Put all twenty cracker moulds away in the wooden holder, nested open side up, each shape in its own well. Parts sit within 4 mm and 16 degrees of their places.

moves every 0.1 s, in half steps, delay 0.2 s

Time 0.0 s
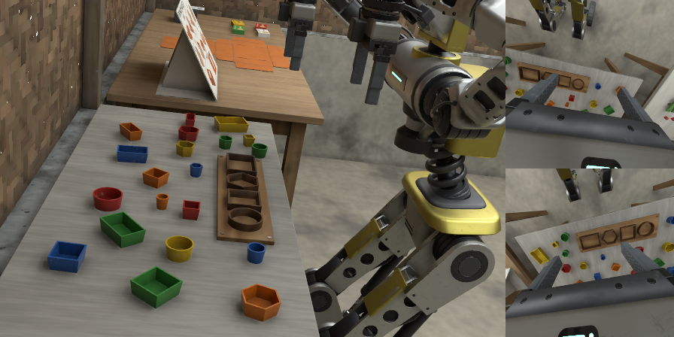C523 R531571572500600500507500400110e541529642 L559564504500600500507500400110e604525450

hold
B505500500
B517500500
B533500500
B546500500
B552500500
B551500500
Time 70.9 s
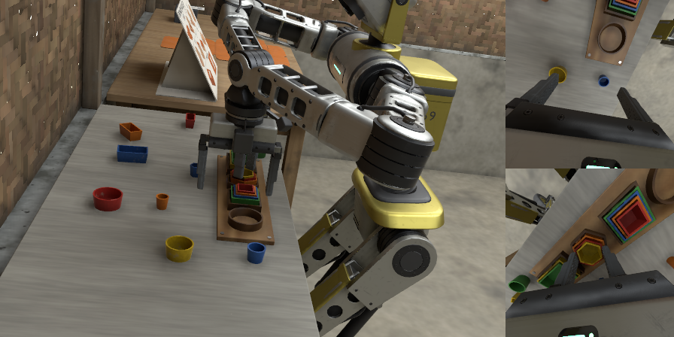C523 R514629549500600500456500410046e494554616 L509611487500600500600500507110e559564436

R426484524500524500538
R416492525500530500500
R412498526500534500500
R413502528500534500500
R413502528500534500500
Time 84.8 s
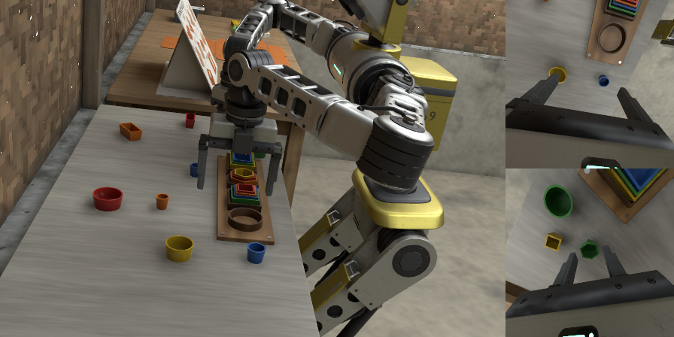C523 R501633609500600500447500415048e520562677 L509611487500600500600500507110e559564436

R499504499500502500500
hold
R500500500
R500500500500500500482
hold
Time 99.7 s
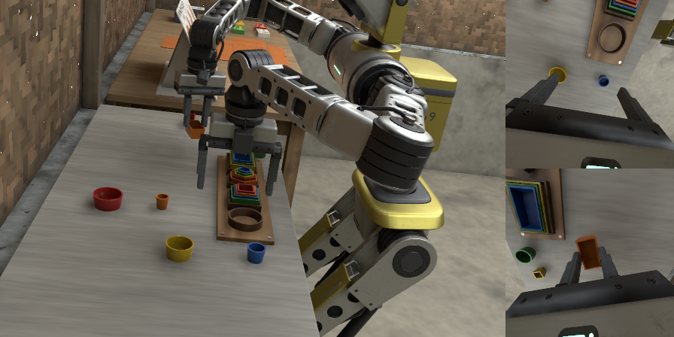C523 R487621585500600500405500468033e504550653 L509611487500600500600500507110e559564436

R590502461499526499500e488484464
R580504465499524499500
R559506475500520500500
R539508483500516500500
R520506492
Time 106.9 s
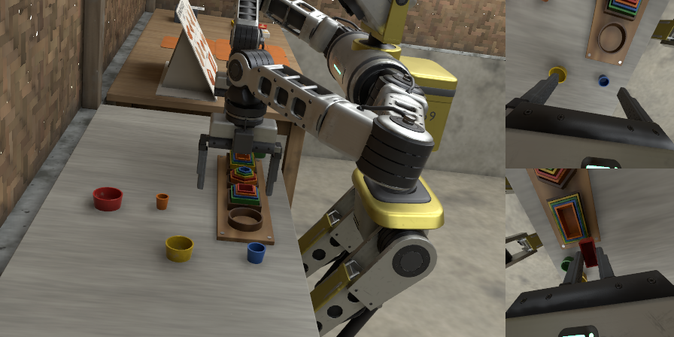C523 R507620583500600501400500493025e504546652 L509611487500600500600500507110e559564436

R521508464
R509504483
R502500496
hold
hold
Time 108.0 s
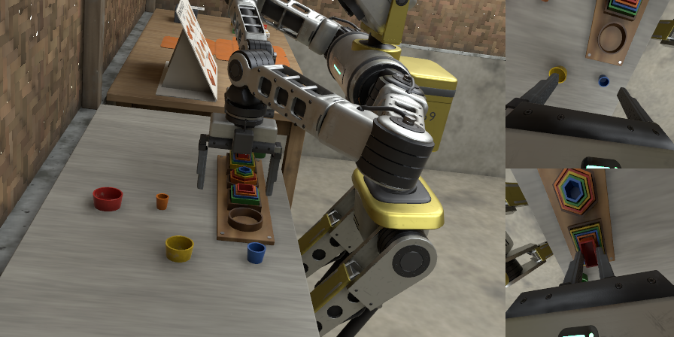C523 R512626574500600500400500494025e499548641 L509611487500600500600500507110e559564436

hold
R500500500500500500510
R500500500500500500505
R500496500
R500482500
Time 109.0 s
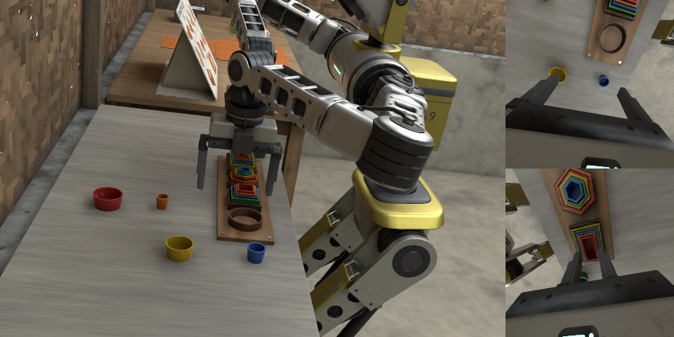C523 R512618574500600500400500494030e502543644 L509611487500600500600500507110e559564436

R496436540
R494466555
R496488551
R498498535
R498500518
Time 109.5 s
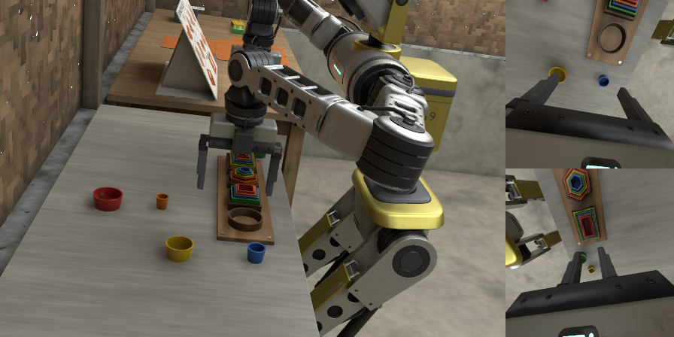C523 R512601584500600500400500494030e511538657 L509611487500600500600500507110e559564436

hold
hold
hold
R500500500 B497500495
B489500482
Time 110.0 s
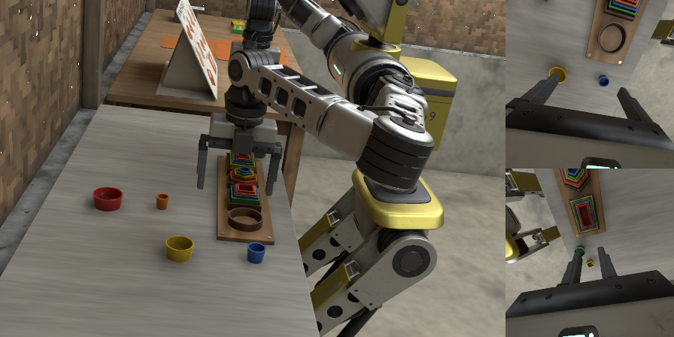C523 R511601587500600500400500493030e512539659 L509611487500600500600500507110e559564436

B478501464
L501498501 B469501449
B464502442
R501500501 L500500503 B465502442
L500500500 B470502449
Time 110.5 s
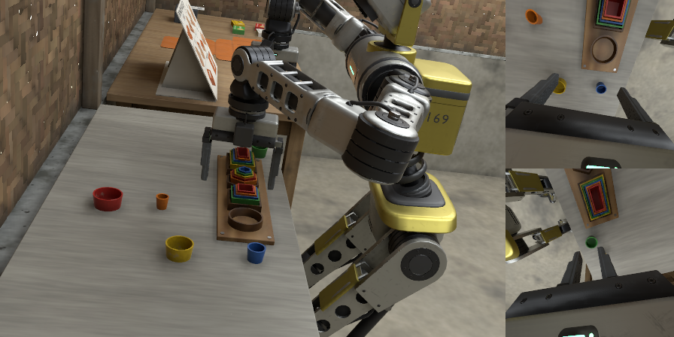C523 R528601598500600500400500508030e539539669 L511611499500600500600500492110e553564441

R500500500500502500500 B478501463
R497500500 B489500482
R496500498500500500500 L499502499
L499502499
hold
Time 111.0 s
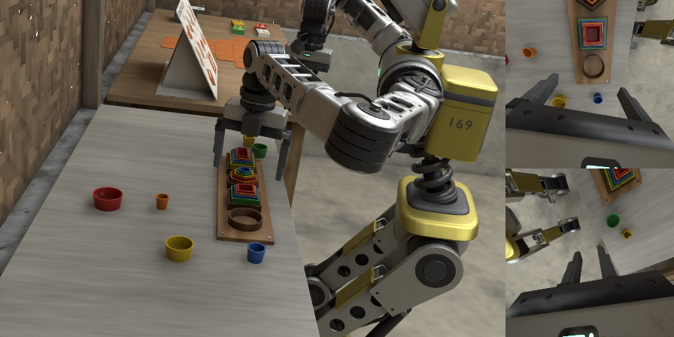C523 R543601604500600500402500520030e562539673 L514611507500600500598500481110e549564445

hold
hold
L484506501500494500462
L463512502500488500500
L440518504500484500500
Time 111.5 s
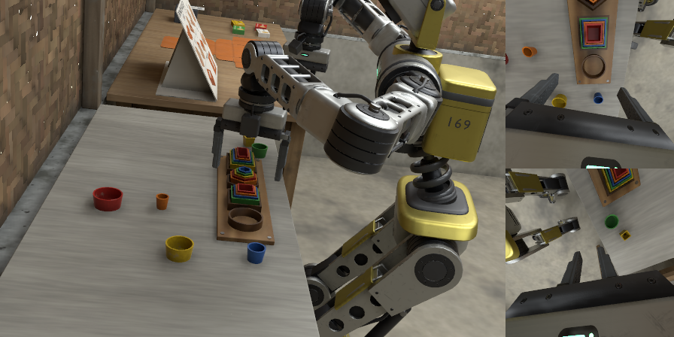C523 R542601604500600500402500520030e561539673 L512611507500600500598500483092e548564446

L422522505500482500500
L411524508500482500500
L406524506499482501500
L404522506500482503500
L404520506501480501500e449494545
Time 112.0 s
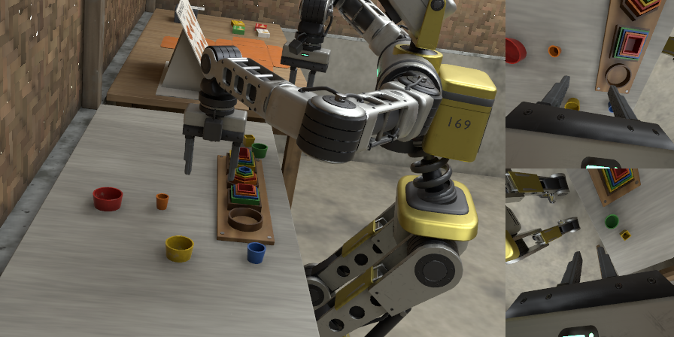C523 R542601604500600500402500520030e561539673 L491617509501600500600499499072e536564454

L404520506500480500500e451494550
L404518506499482501500
L404520506500482503500
L405520508500482503500
L414524508500482503500
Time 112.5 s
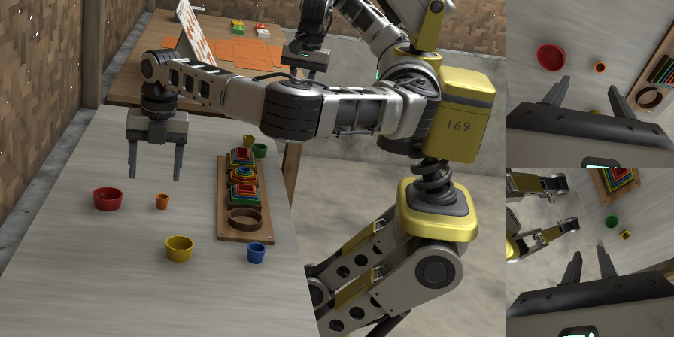C523 R542601604500600500402500520030e561540673 L465623511501600500598499517072e522565469

L426526507501482501500
L450526503500484500500
L473524501499488501500
L490516501
hold
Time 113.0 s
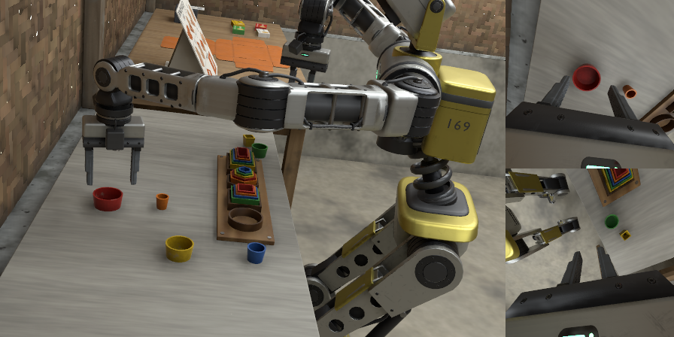C523 R542601604500600500402500520030e561540673 L448630513501600500595499532072e514569484

L500500500
hold
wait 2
L499510499
L499518496
L500522497
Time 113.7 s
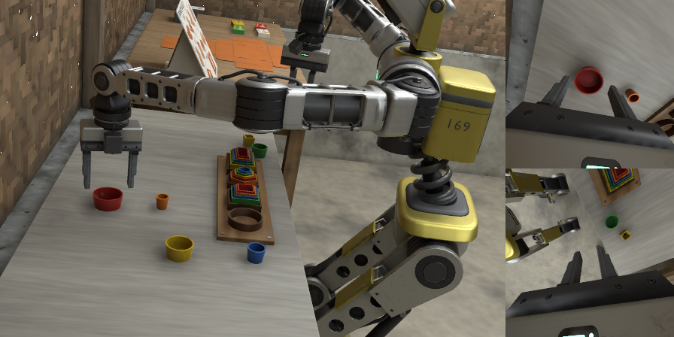C523 R542601604500600500402500520030e561540673 L448631513500600500595500533072e514570484

L499518499
L500514500
L500510500
hold
L500502500
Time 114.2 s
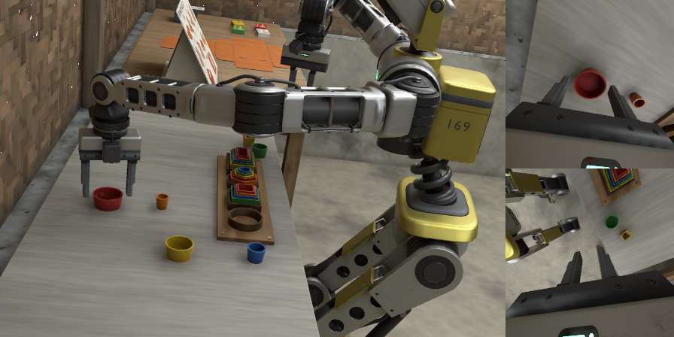C523 R542601604500600500402500520030e561540673 L448635512500600500595500532072e514572484

L500500500500500500482
hold
L500500500
hold
L500496500
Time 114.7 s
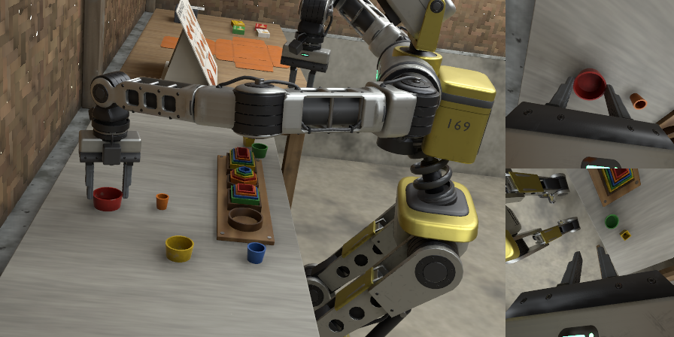C523 R542601604500600500402500520030e561540673 L448636512500600500595500533056e514572485

L500480500500500500497
L506464500
L535456499
L569460497
L591474494
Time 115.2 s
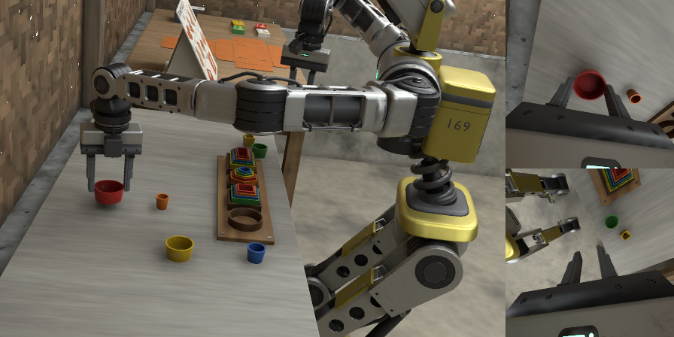C523 R542601604500600500402500520030e561540673 L451629512500600500595500532056e515569480

L601490495
L606498495
L608500494e557496435
L606500495e558496442
L606502495e556500449
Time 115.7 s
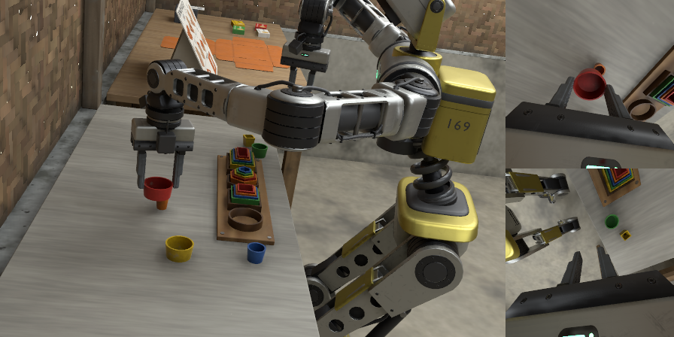C523 R542601604500600500402500520030e561539673 L478626510499600500595501533056e529566460

L606504495e558506453
L606502495e556502460
L601502495
L588504496
L567508497
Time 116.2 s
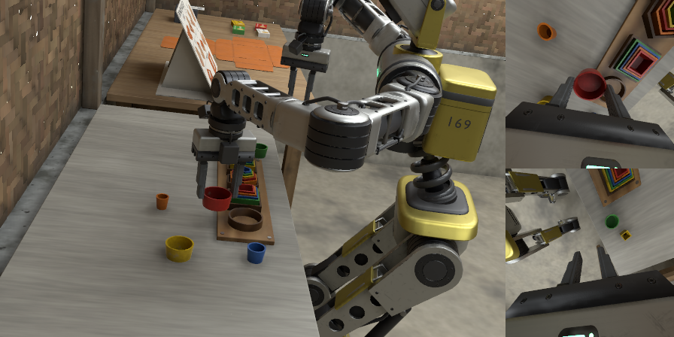C523 R542601604500600500402500520030e561539673 L506626509499600500595501532056e545567448

L542508498
L520504500
L506502500
hold
L500500500
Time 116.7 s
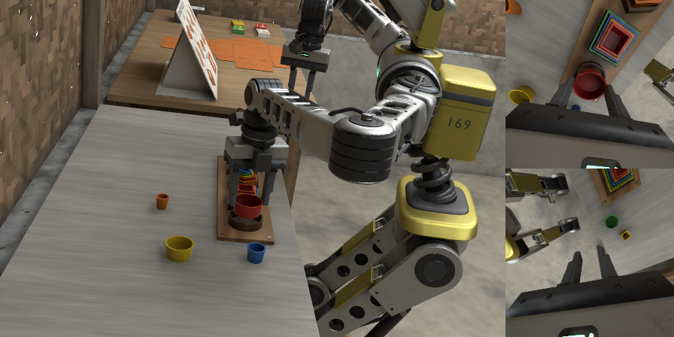C523 R542601604500600500402500520030e561539673 L517627508500600500595500533056e550568444

L500502500
L500510500
L499520499
L499522499
L500520500
L500518500
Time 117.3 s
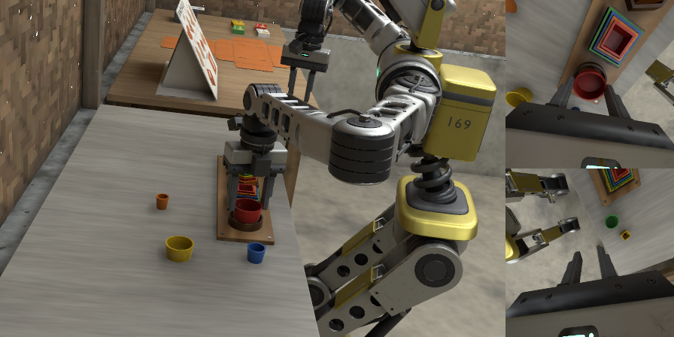C523 R542601604500600500402500520030e561539673 L516631508500600500595500533056e550569445

L500512500
hold
L500500500500500500510
L500500500500500500505
hold
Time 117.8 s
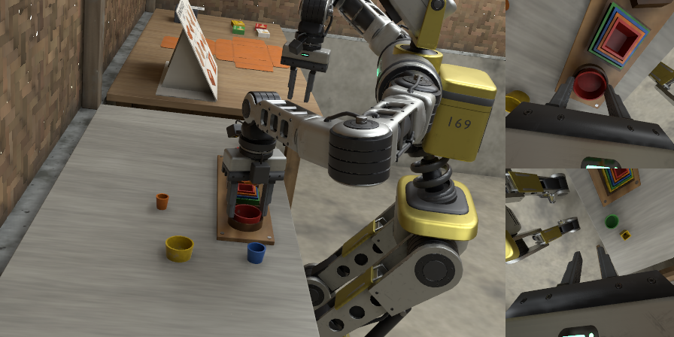C523 R542601604500600500402500520030e561539673 L517633508500600500595500533058e550569445

hold
L500496500
L499482499
L493468493
L474470470
L453478445500500500503
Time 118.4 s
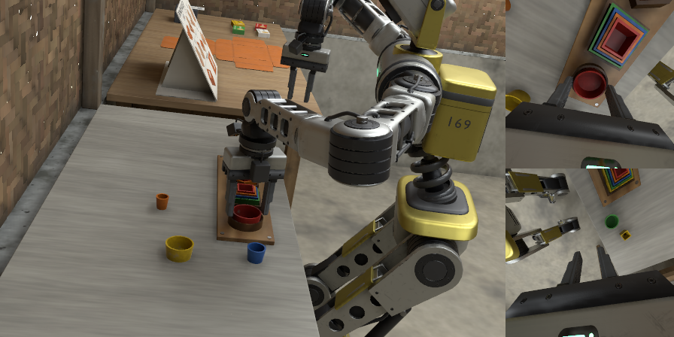C523 R542601604500600500402500520030e561539673 L516631508500600500595500532061e550568444

L442488431
L438496426
L437500425
L437502425
L442508431
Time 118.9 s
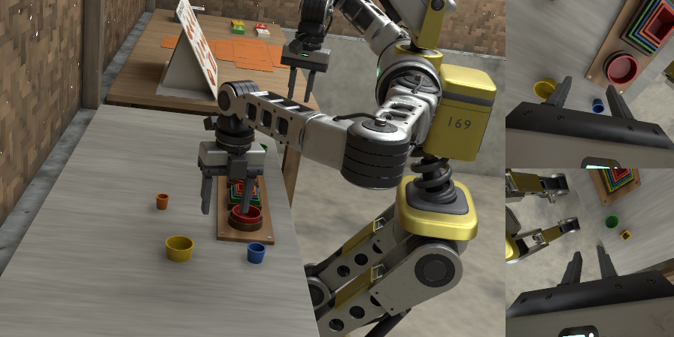C523 R542601604500600500402500520030e561539673 L502627491500600500595500532064e555568442

L450512442
L464516460
L478516477
L490512490
L497504497
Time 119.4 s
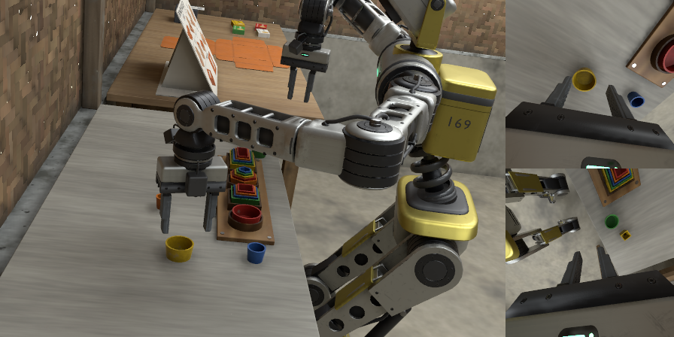C523 R542601604500600500402500520030e561539673 L489629476500600500595500532064e552569443

hold
hold
L500510500
L501520499
L501522499
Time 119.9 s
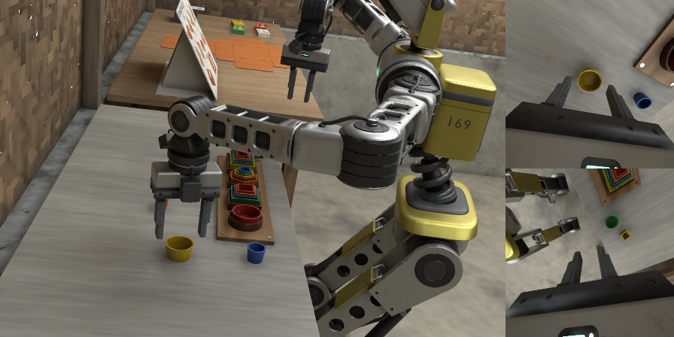C523 R542601604500600500402500520030e561539673 L488631475500600500595500532064e552569443

L500518500
hold
L500504500
L500502500501500501481
hold
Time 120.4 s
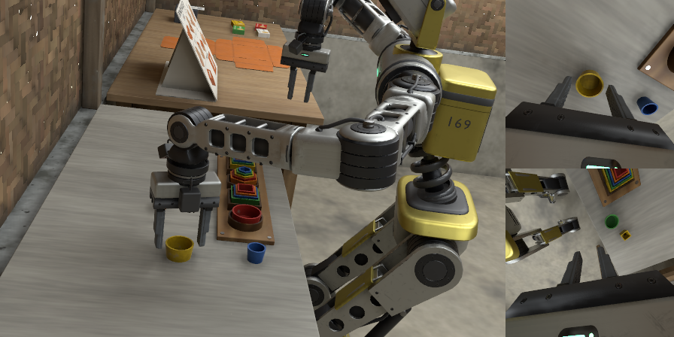C523 R542601604500600500402500520030e561539673 L488635475500600500595500532064e552570444

hold
hold
L500496500
L500480500
L503462506
L519450523
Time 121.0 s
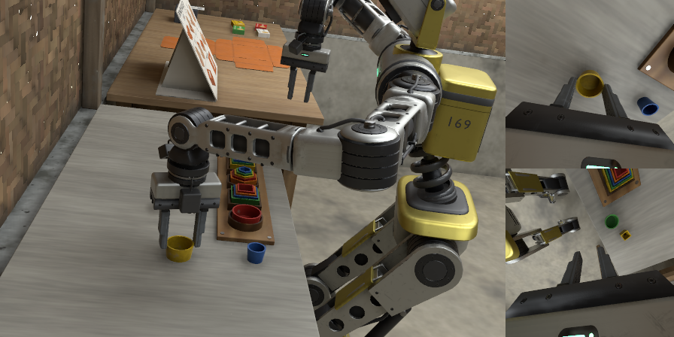C523 R542601604500600500402500520030e561539673 L488635475500600500595500532049e552570443

L537446542
L552462561
L562482574
Re501500501 L565494579e499492501
L566500578
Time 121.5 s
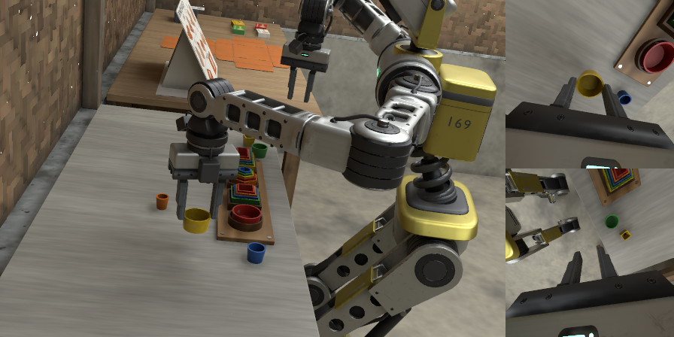C523 R542601604500600500402500520030e561539673 L497623486499600500595501532049e555568442

L562502574
L556506565
L541508549
L525508532
L512504516
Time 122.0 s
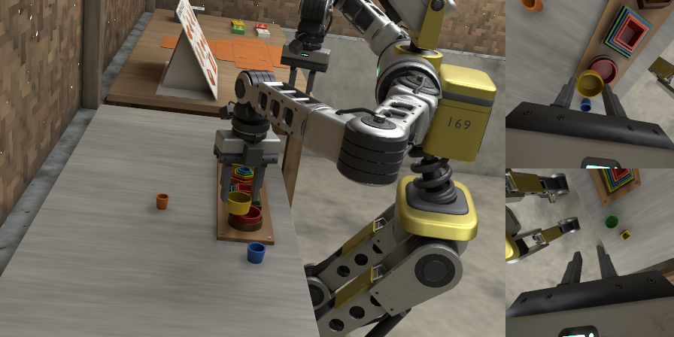C523 R542601604500600500402500520030e561539673 L514623505499600500595501532048e552567444

hold
hold
hold
hold
L499512499
L497524497
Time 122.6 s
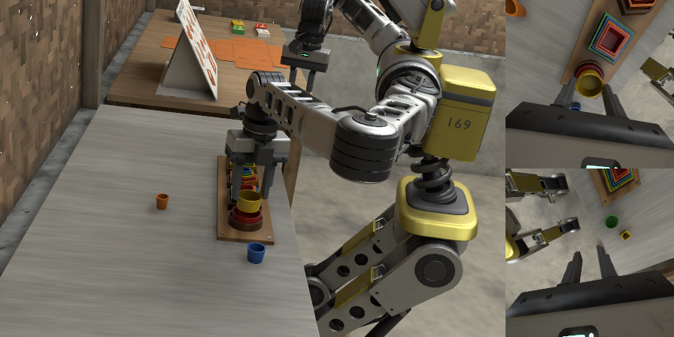C523 R542601604500600500402500520030e561539673 L517624508499600500595500532048e551567444

L499530499
L499530501
L499524501
L500514500
hold
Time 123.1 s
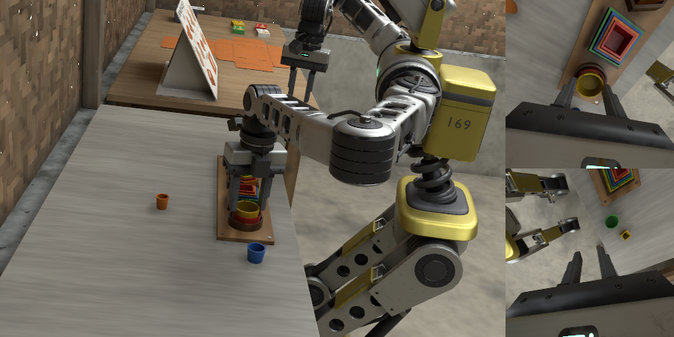C523 R542601604500600500402500520030e561539673 L516631508500600500595500532048e550569444

L500500500499500499506
hold
hold
hold
R500500503 L500498500
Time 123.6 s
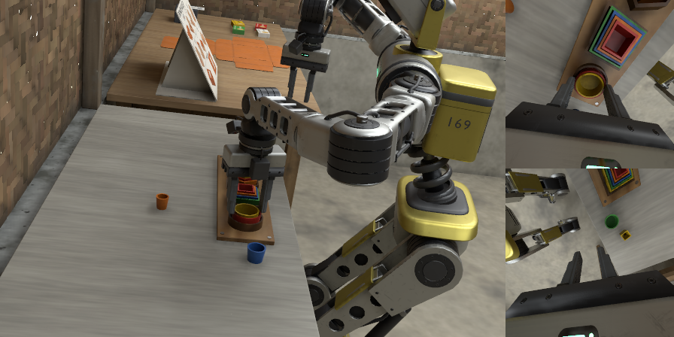C523 R542601604500600500402500520030e561539673 L516632508500600500595500532054e549569445

R502500517 L500482503
R506500536 L501464513
R511500561 L500466550
R516500581 L498478585500500500486e420480549
R519500592 L498488605
R519500595501500499540 L499496609
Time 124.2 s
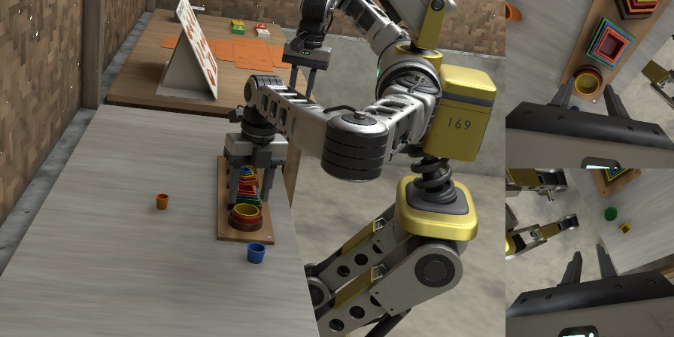C523 R544601614500600500402500520030e573544683 L516625515500600500595500532054e540566451

R519500595501500499540 L497500610
R519502595501500499540 L496500609
R519500595501500501540 L499500609
R517500597501500501500 L499500609e445492605
R517500597e582544505 L499500609
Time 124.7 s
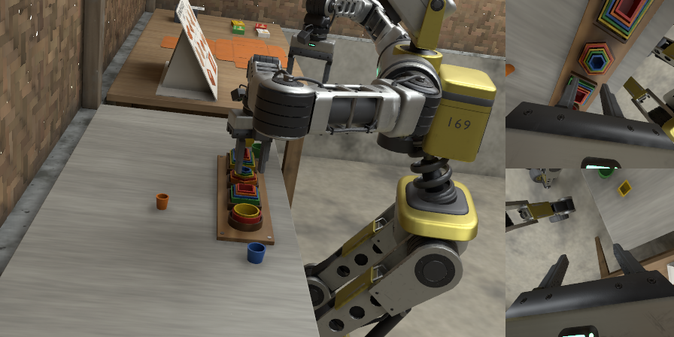C523 R550601640500600499402500520099e600559694 L516624546500600500595500533040e517564477

R517500597 L497498610
R518500588501500499500 L499500609
R515500577 L497502607
R510498557 L496500609
R506500538 L497500610
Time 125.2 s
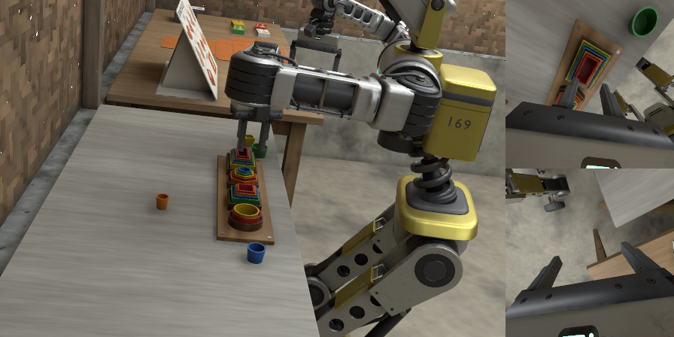C523 R555601666500600499402500520110e619569694 L516624576500600499595500532040e509563508

R502500517 L499500609
L497504607
R500500500 L496510600
L498518588
L497524561
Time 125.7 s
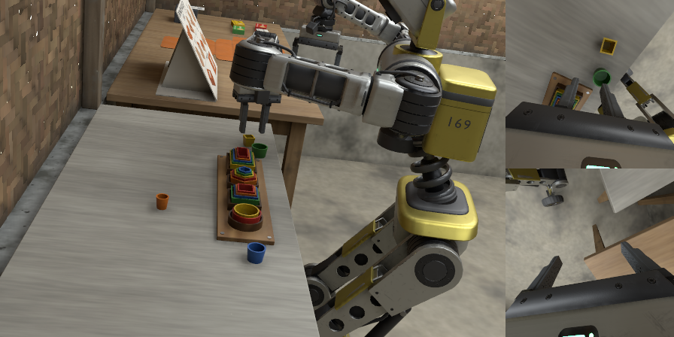C523 R556601672500600500402500520110e621571693 L516625606501600499595500533040e513565537

L498526532501500501500
L497518511
L497506503
hold
hold
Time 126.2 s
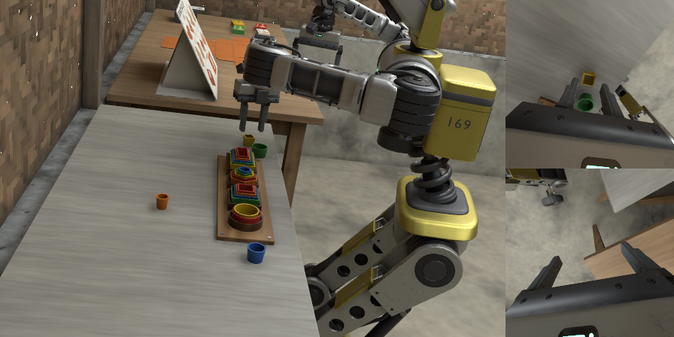C523 R556601672500600500402500520110e621571693 L516630618500600500594500533040e517569546

hold
hold
L499500499
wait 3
L497512500
L497522500
L499522501
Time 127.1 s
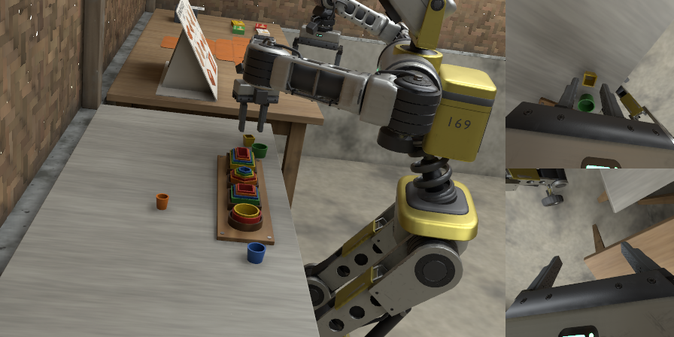C523 R557601672500600500402500520110e621571693 L515631618500600500595500533040e517569546

L501518501
L500512500
hold
hold
L500500500500498500481
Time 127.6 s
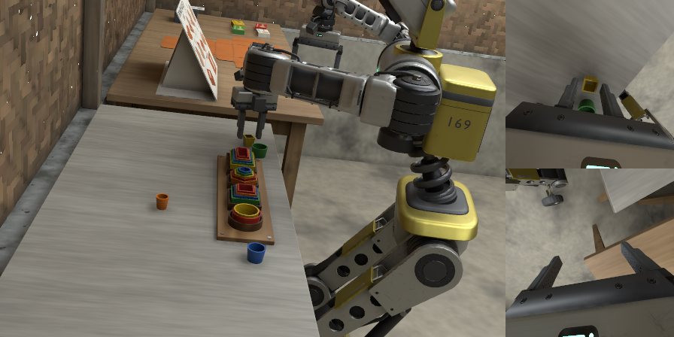C523 R556601672500600500402500520110e621571693 L515635618500600500595500533040e517571546

hold
hold
hold
L500496500
L500480500
L500460497
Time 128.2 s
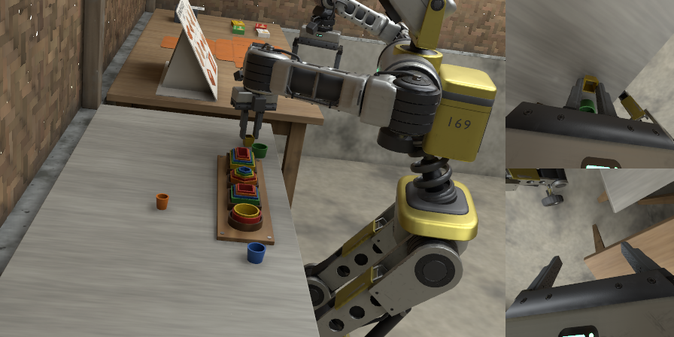C523 R556601672500600500402500520110e621571693 L515635618500600500594500533025e517571546

L501440477
L501428455
L500444428500504500500
L501470405499506499500
L500488395499508499500
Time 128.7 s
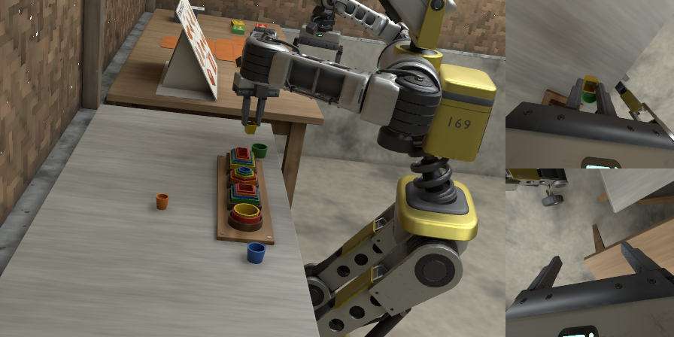C523 R556601672500600500402500520110e621571693 L515621611499600501594500533025e513563536

L501498394499510499500
L503502393499510499500
L503502393499510499500
L503502393499510499500
L500502392499510499500
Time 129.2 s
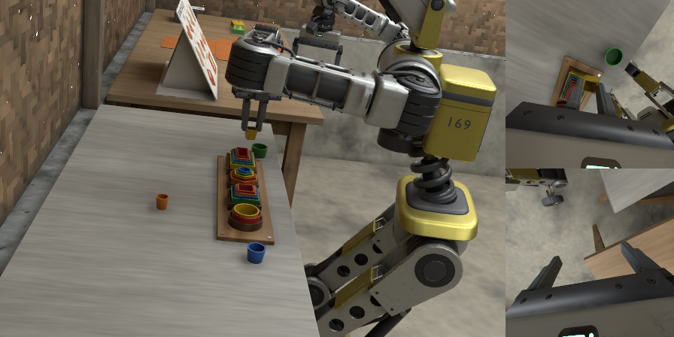C523 R556601672500600500402500520110e621571693 L515619582500600501597500525025e509562507

L500502392499510499500
L503502393499510499500
L503502393500510500500
L501502394500510500500
L501504402497510500500e559502408
